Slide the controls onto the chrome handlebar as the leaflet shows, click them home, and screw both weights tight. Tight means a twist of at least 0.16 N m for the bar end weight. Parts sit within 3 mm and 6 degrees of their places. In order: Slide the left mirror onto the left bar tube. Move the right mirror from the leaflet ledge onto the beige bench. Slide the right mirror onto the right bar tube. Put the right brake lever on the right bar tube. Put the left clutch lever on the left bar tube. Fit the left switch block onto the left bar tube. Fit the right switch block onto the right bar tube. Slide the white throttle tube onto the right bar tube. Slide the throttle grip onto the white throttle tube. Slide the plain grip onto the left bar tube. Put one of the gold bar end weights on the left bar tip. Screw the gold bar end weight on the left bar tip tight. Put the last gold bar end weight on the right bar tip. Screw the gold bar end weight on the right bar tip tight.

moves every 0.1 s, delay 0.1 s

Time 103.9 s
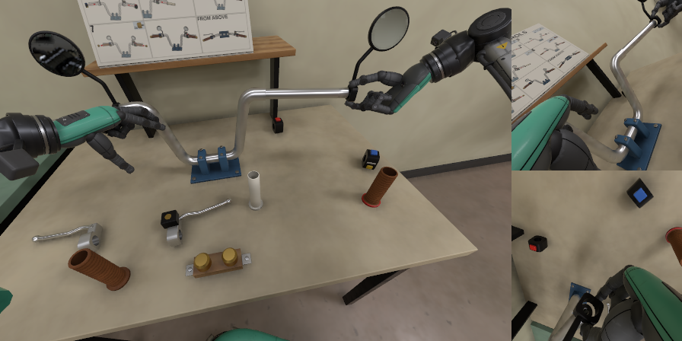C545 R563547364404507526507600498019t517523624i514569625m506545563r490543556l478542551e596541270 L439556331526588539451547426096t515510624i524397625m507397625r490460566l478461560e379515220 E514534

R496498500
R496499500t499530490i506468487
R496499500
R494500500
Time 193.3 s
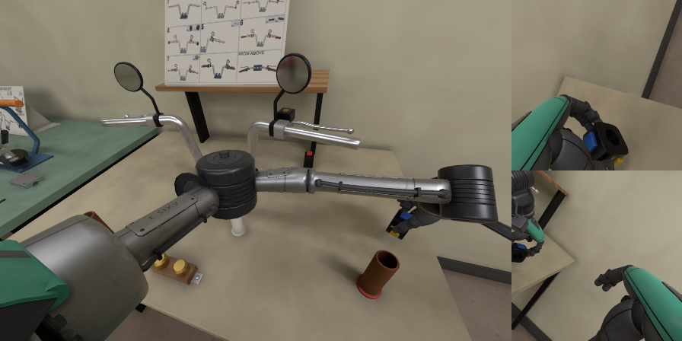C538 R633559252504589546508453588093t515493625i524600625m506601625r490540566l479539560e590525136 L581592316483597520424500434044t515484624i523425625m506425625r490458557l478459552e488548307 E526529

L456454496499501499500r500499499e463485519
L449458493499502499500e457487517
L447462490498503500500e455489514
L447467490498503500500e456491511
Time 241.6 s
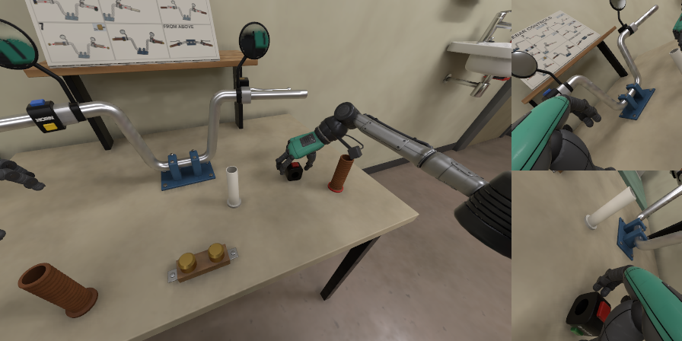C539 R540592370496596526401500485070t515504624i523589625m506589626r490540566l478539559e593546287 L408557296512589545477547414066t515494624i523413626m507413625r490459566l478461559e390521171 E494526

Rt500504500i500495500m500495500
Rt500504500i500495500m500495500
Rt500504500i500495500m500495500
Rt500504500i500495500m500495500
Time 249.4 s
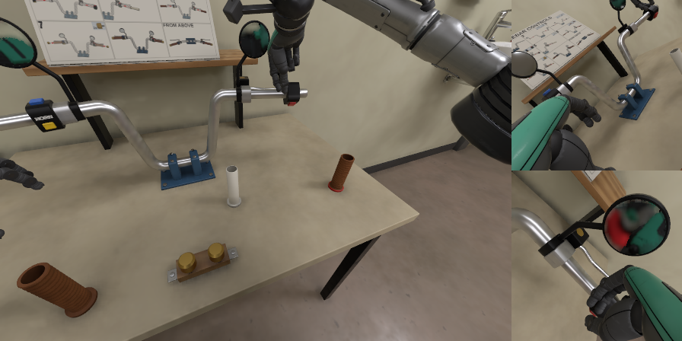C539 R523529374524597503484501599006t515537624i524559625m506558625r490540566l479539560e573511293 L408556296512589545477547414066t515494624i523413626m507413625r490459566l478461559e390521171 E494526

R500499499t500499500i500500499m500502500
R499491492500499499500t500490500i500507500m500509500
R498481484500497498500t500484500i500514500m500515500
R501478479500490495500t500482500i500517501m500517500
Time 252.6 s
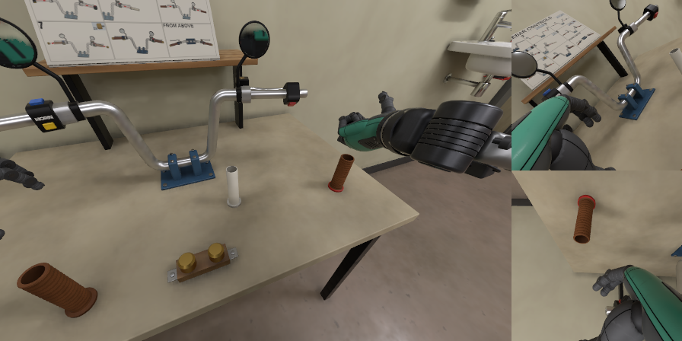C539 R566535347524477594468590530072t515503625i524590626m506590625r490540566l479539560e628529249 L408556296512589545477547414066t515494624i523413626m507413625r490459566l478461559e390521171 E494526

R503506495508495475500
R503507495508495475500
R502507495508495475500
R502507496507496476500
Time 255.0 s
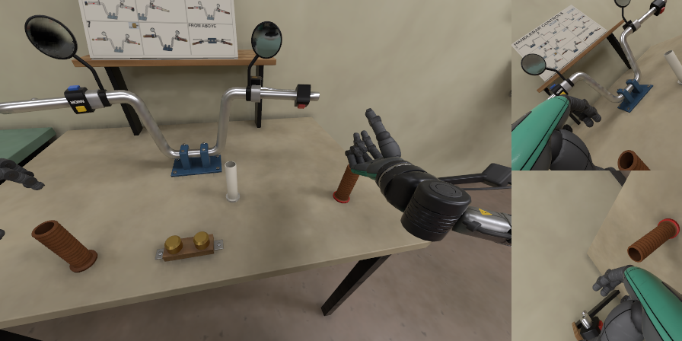C539 R567541343483454587532581549072t515503625i524590626m506590625r490540566l479539560e628533239 L408556296512588545477547415066t515494624i523413626m507413625r490459566l478461559e387521173 E494526

B494441557
B494439559
B494437560
B494437561
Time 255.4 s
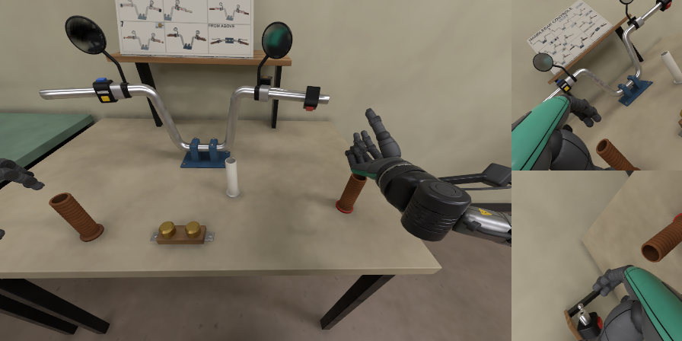C539 R567541343483454587532581549072t515503625i524590626m506590625r490540566l479539560e628533239 L408556296512588545477547415066t515494624i523413626m507413625r490459566l478461559e386521174 E494526

R501500501 B494437561
B495438560
B495439558
B494441557
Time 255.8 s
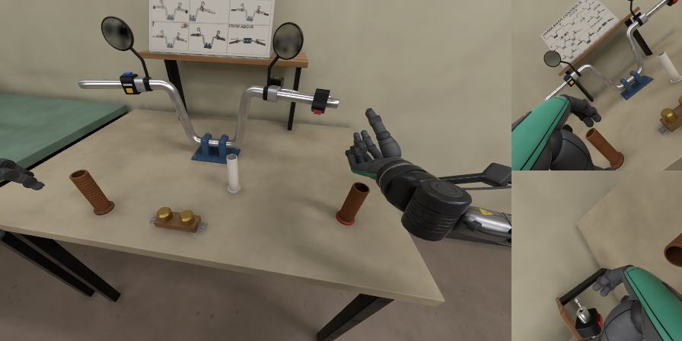C539 R567541343483454587532581549072t515503625i524590626m506590625r490540566l479539560e628533239 L408556296512588545477547415066t515494624i523413626m507413625r490459566l478461559e386521174 E494526

B494443554
B494447551
B495450548
B495454544
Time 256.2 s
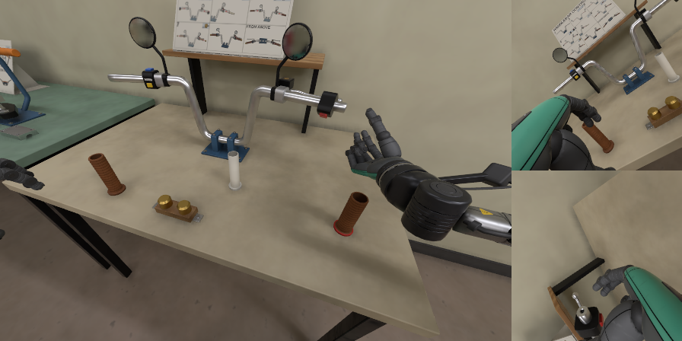C539 R567541343483454587532581549072t515503625i524590626m506590625r490540566l479539560e630533242 L408556296512588545477547415066t515494624i523413626m507413625r490459566l478461559e390521171 E494526

B496459539
B496465534
B496470530
B497475524
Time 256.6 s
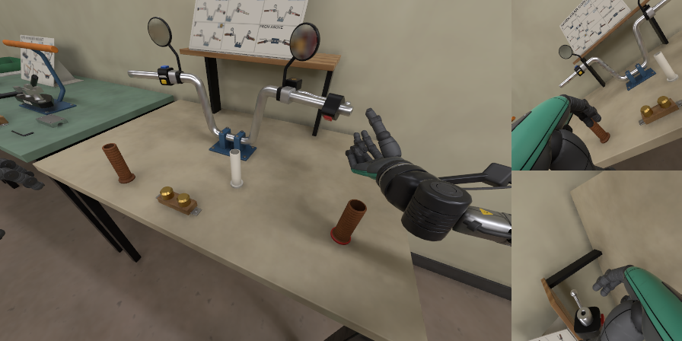C539 R567541343483454587532581549072t515503625i524590626m506590625r490540566l479539560e629533240 L408556296512588545477547415066t515494624i523413626m507413625r490459566l478461559e388521172 E494526

B498481518
B498487512
hold
hold
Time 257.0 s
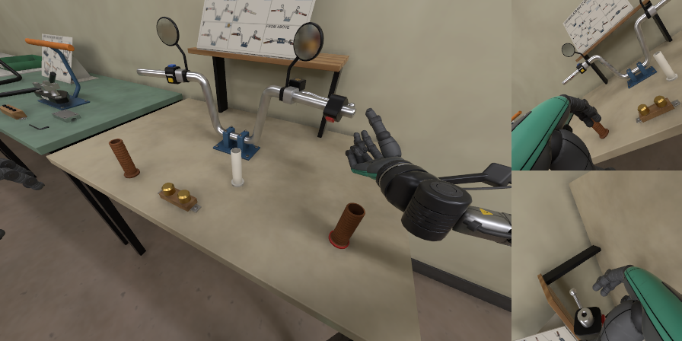C539 R567541343483454587531581549072t515503625i524590626m506590625r490540566l479539560e630533241 L408556296512589545477546414066t515494624i523413626m507413625r490459566l478461559e389521171 E494526

hold
hold
hold
hold
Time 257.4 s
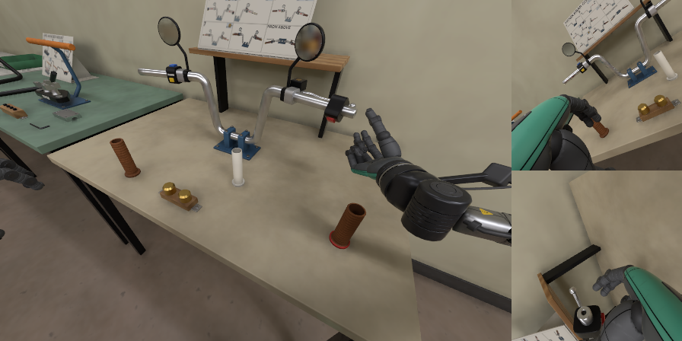C539 R567541343483454587532581549072t515503625i524590626m506590625r490540566l479539560e630533241 L408556296512589545477547414066t515494624i523413626m507413625r490459566l478461559e390521171 E494526

hold
hold
R500502500501499495500
R500504500503499490500
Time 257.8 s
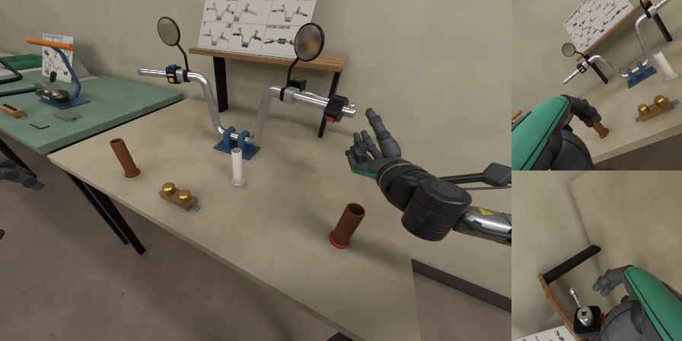C539 R567541343482454587532581549072t515503625i524590626m506590625r490540566l479539560e630533241 L408556296512589545477547414066t515494624i523413626m507413625r490459566l478461559e390521171 E494526

R500507500505498484500
R498510501506498481500
R493514505507498481500
R486516511506497485500
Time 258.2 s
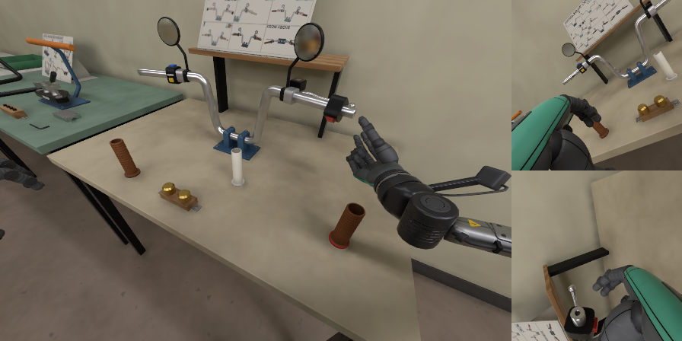C539 R566545344469454583548568555072t515503625i524590626m506590625r490540566l479539560e630534241 L408556296512589545477547415066t515494624i523413626m507413625r490459566l478461559e390521171 E494526

R483509517504498491500
R483500518502499496500
R489496512
hold
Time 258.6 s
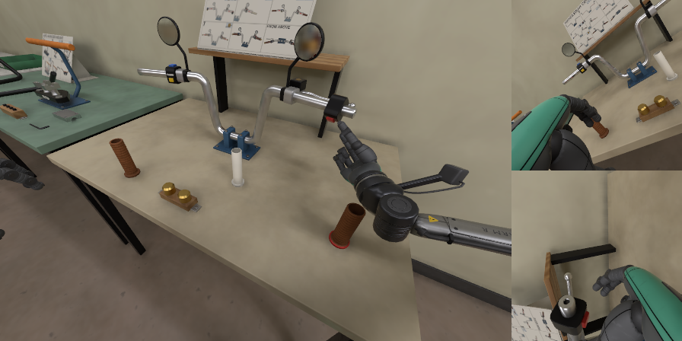C539 R559547350462454580554559560072t515503625i524590626m506590625r490540566l479539560e627537250 L408556296512589545477546414066t515494624i523413626m507413625r490459566l478461559e390521171 E494526

hold
hold
R498495507501500500500t500501500i500499500m500499500
R496491514t500506500i500498500m500496500l500500499
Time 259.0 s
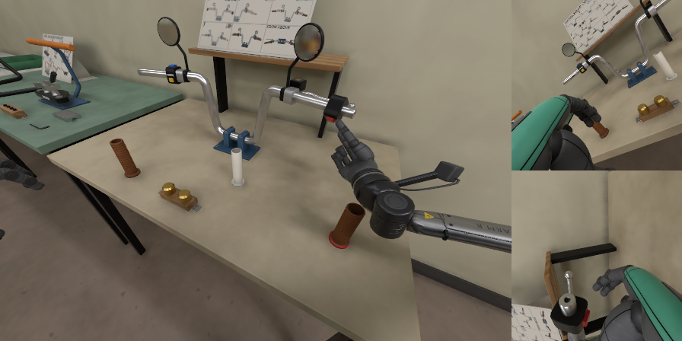C539 R559547351462454580554559560072t515503625i524590626m506590625r490540566l479539560e626537252 L408556296512589545477547414066t515494624i523413626m507413625r490459566l478461559e390521171 E494526

R495489518501500499500t500501500i500500499m500499500l500499500
R496489518501501499500t500507500i500497500m500496500l500500499
R496489516501501499500t500498500i500501500m500502500l500500501
R497491513501501499500
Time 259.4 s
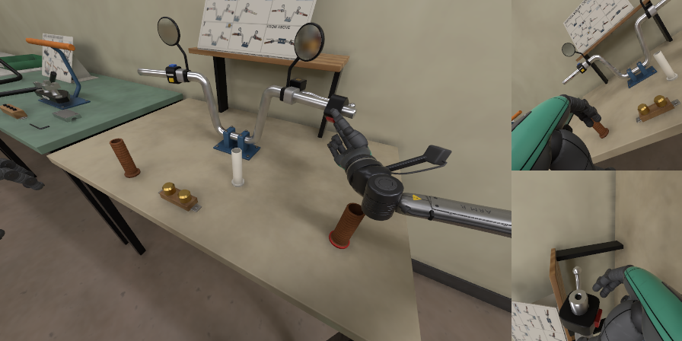C539 R557543358462453580556557560064t515508625i524588625m506587625r490540566l479539559e624537257 L408556296512589545477547414066t515494624i523413626m507413625r490459566l478461559e390521171 E494526

R498494507i500501500
hold
R500500500
R500500500
Rt500501500i500498500m500497500
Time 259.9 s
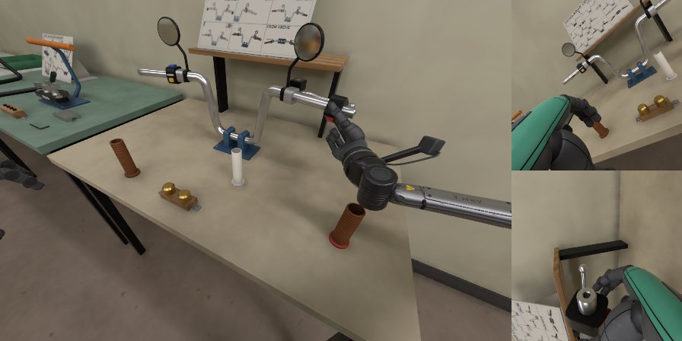C539 R556541360462452579556556561069t515505625i524589626m506589625r490540566l478539560e623537259 L408556296512589545477547414066t515494624i523413626m507413625r490459566l478461559e390521171 E494526

Rt500503500i500496500m500495500
Ri500496500m500495500
Rt500503500i500496500m500495500
Rt500503500i500496500m500495500
Rt500503500i500495500m500495500
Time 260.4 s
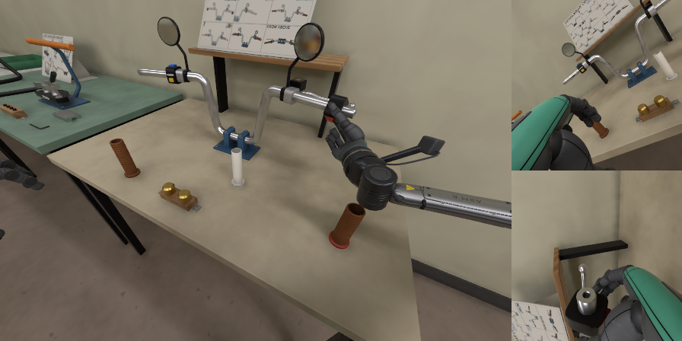C539 R556541360462453579556556561060t515508625i524584626m506583625r490540566l478539560e623537259 L408556296512589545477547414066t515494624i523413626m507413625r490459566l478461559e390521171 E494526

Rt500503500i500495500m500495500
Rt500503500i500495500m500495500
Rt500503500i500495500m500495500
Rt500504500i500500499m500500499
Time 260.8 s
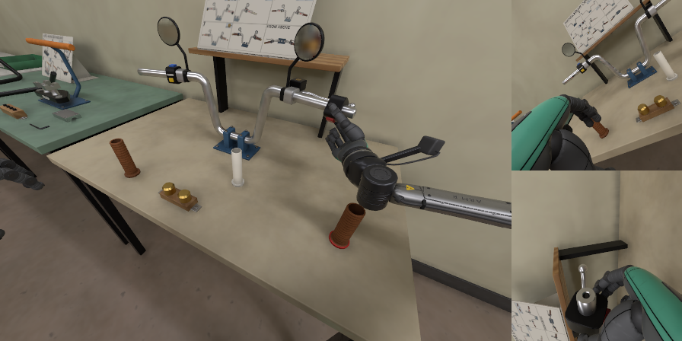C539 R556541360462453579556556561051t515512625i524579626m506577626r490540566l478539560e623537259 L408556296512589545477547414066t515494624i523413626m507413625r490459566l478461559e390521171 E494526

Rt500504500i500501500m500501500
Rt500504500
Rt500505499
Rt500505499i500497500m500497499l500500499
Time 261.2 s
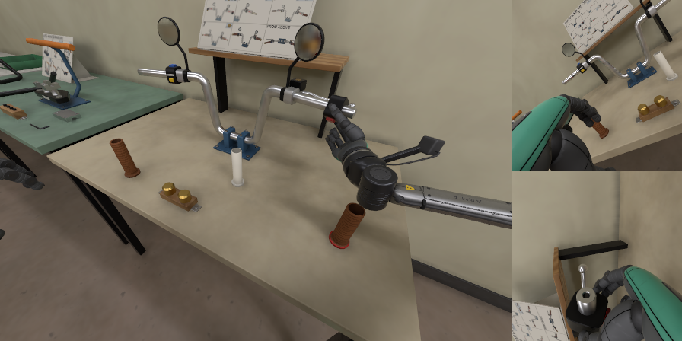C539 R556541360462453579556556561049t515515625i524580626m506579626r490540566l478539560e623537259 L408556296512589545477547414066t515494624i523413626m507413625r490459566l478461559e390521171 E494526

Rt501516497i499491499m500490498r500501498l501500498
Rt502528493i499485497m499484495r500500497l501500497
Rt503532492i499484497m499483495r500500497
Rt503533491i499483497m499482495r500500497l501500497
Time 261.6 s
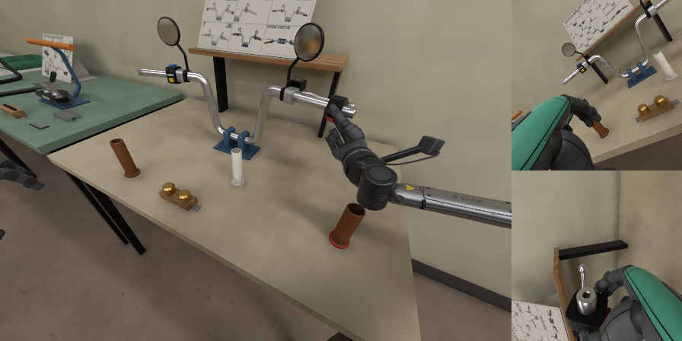C539 R556541360462453579556556561044t515517624i523577625m506577625r490540564l479539558e623537259 L408556296512589545477547414066t515494624i523413626m507413625r490459566l478461559e390521171 E494526

Ri499484497r500500497
Rr500500497l501500498
Rr500500497l500500498
hold
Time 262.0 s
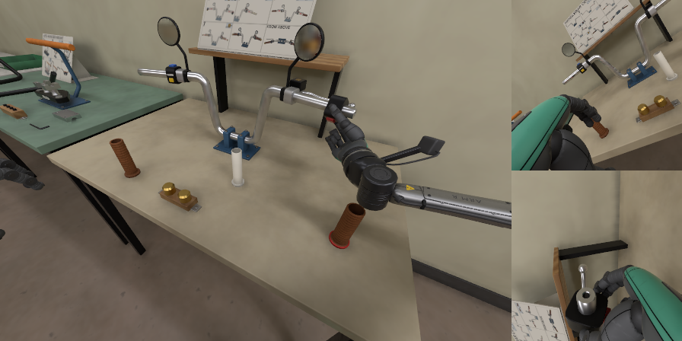C539 R556541360462453579556556561044t515518624i523577625m506577625r490540560l480539555e623537259 L408556296512589545477547414066t515494624i523413626m507413625r490459566l478461559e390521171 E494526

Rr500501497l500501498
R500499500499500501500
R500499499495500505500
R499498498490500509500r499501499l500501499
R498497497487500512500
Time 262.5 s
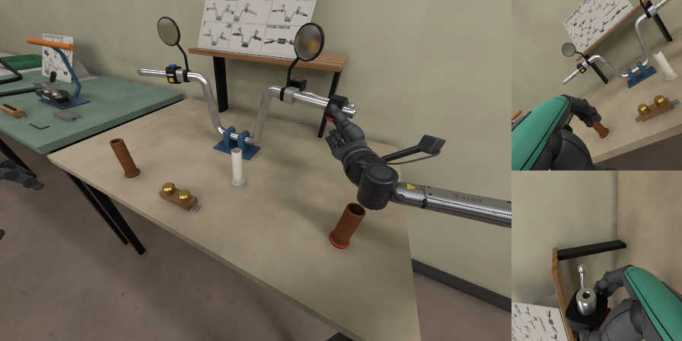C539 R556541360463454581555559559044t515517624i523576625m506576625r491541557l479540552e623536259 L408556296512589545477547414066t515494624i523413626m507413625r490459566l478461559e390521171 E494526

R498497498485500513500
R498496498485500513500r500502499l500501499e501489499
R498496498485500513500
R498496498486500514500
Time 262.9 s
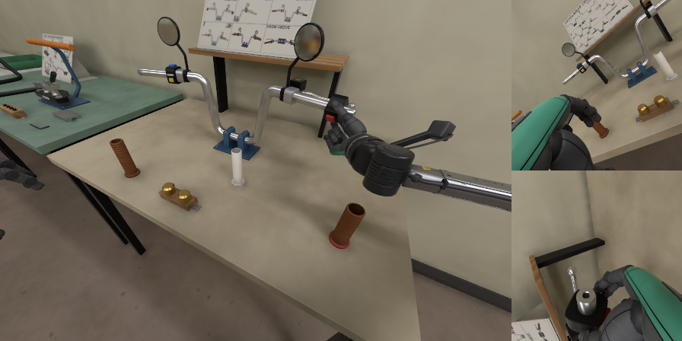C539 R556540360471464589542579545044t515517624i523576625m506576625r490542556l478541551e623533259 L408556296512589545477547414066t515494624i523413626m507413625r490459566l478461559e390521171 E494526

R498496499486500514500
R498496499485499513500
R499496499485499513500
R499496499485500513500
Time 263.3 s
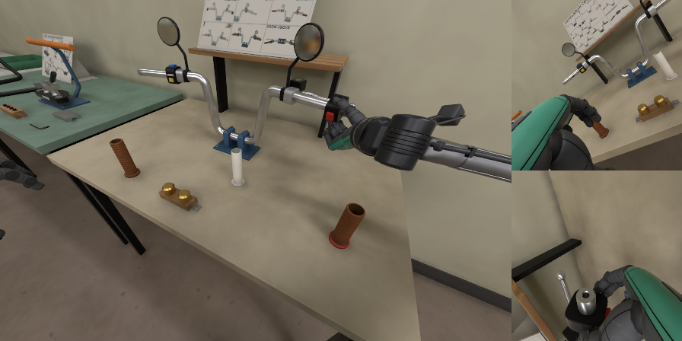C539 R555539360476478595524593528044t516517624i524576625m506576625r490543556l478542551e624530258 L408556296512589545477547414066t515494624i523413626m507413625r490459566l478461559e390521171 E494526

R499496499485500513500
R499495499485500513500
R499495500485500513500t501533491
R499495500486499513500
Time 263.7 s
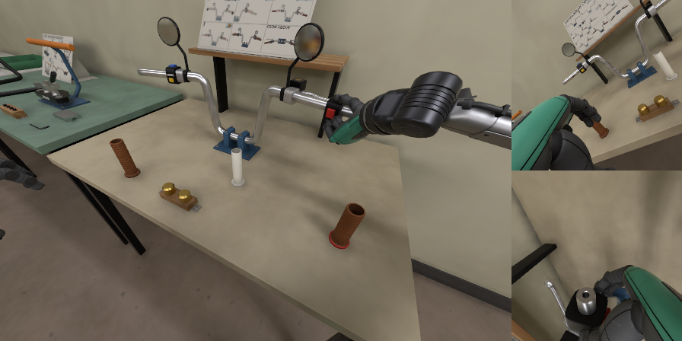C539 R555538359479494598505600507044t516518624i524576625m506576625r490543556l478542551e623528259 L408556296512589545477547414066t515494624i523413626m507413625r490459566l478461559e390521171 E494526

R500496500486499514500
R500496499485500514500
R500495500485500513500
R500495500485500513500
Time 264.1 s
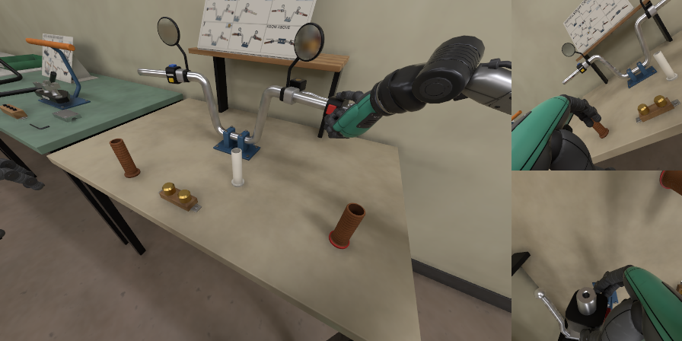C539 R555537359478510597485598487044t515518624i524576625m506577625r490543556l478542551e623527260 L408556296512589545477547414066t515494624i523413626m507413625r490459566l478461559e390521171 E494526

R500496500486500513500
R500496500486500513500
R501495501485499513500
R501496501485499513500e496496506
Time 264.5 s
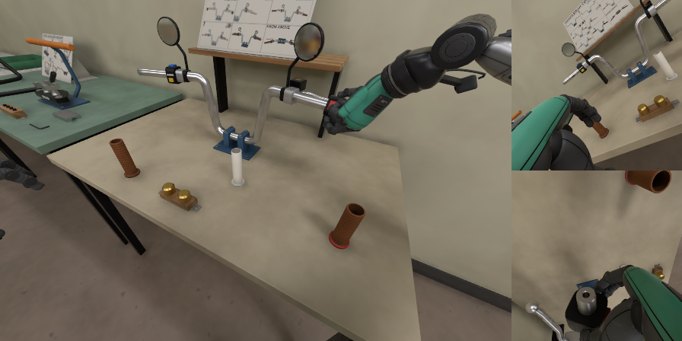C539 R555537360475525593467589467044t515518624i524576625m506577625r490543556l478542551e621526262 L408556296512589545477546414066t515494624i523413626m507413625r490459566l478461559e390521171 E494526

R501496501486500513500
R501496501486500513500
R502496501485500514500
R502496501485500514500
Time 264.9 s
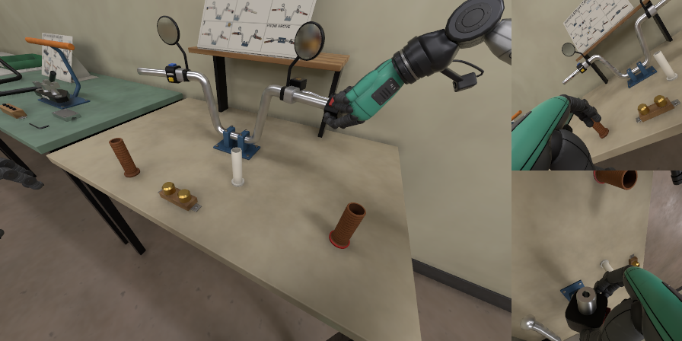C539 R556535360467539586452572450044t515518624i524576625m506577625r490543556l478542551e619524265 L408556296512589545477546414066t515494624i523413626m507413625r490459566l478461559e390521170 E494526

R502496501485500513500
R502497502486500513500
R502497502486500513500
R502497502485500513500
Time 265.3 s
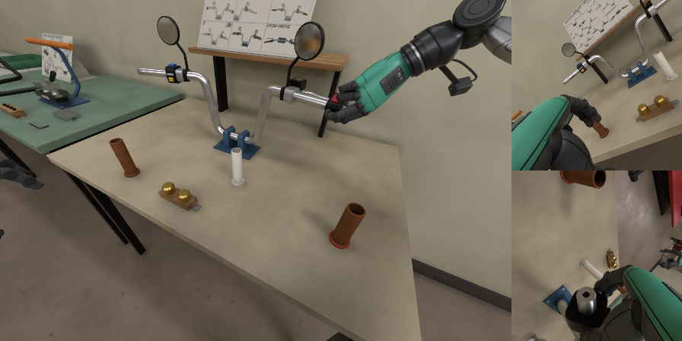C539 R556535360458549577440549436044t515518624i524577625m506577625r490543556l478542551e616525269 L408556296512589545477547414066t515494624i523413626m507413625r490459566l478461559e390521170 E494526

R503497502485500513500
R503498502486500513500
R503498502486500513500
R503498502486500512500e491501508
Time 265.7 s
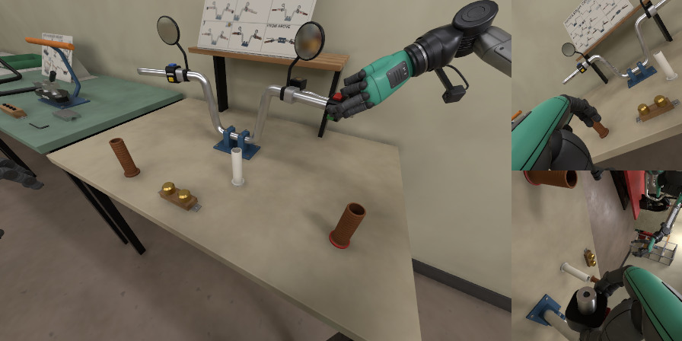C539 R557535361448555565434523429044t515518624i524577625m506577625r490543556l478542551e613527273 L408556296512589545477546414066t515494624i523413626m507413625r490459566l478461559e390521170 E494526

R502498502488501511500
R501498501493501507500
R501499500
hold
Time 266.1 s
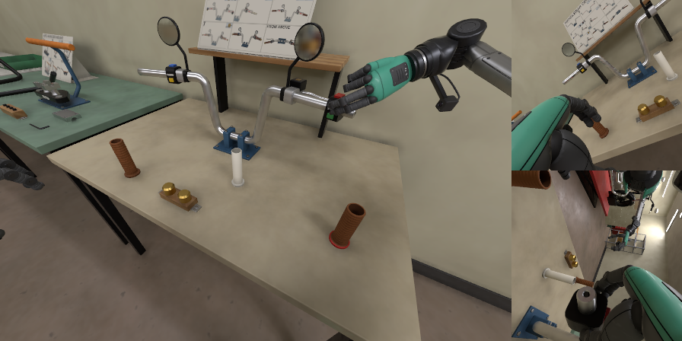C539 R557535362440556557432500427044t515518624i524577625m506577626r490543556l478542551e610528276 L408556296512589545477546414066t515494624i523413626m507413625r490459566l478461559e390521171 E494526

hold
R494499506
R487500512
R481500517
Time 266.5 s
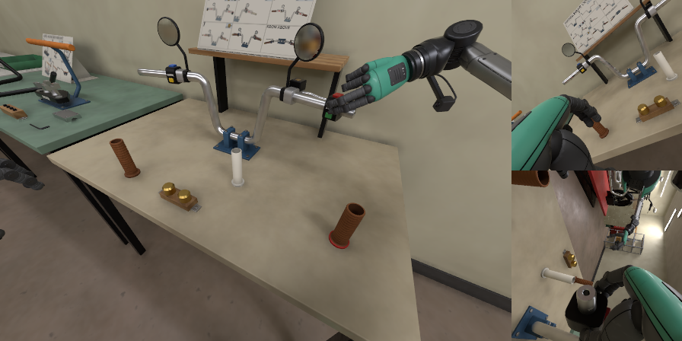C539 R556535363440556557432500427044t515518624i524577625m506577626r490543556l478542551e609528277 L408556296512588545477547415066t515494624i523413626m507413625r490459566l478461559e390521171 E494526

R479500519
R479500520
R479499519
R481499517
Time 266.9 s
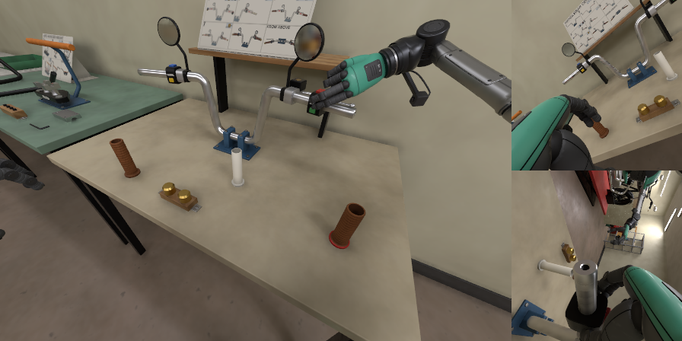C539 R546535372439556556432500427044t515518624i524577625m506577626r490543556l478542551e597526286 L408556296512589545477547414066t515494624i523413626m507413625r490459566l478461559e390521171 E494526

R484499515
R491499509
hold
hold
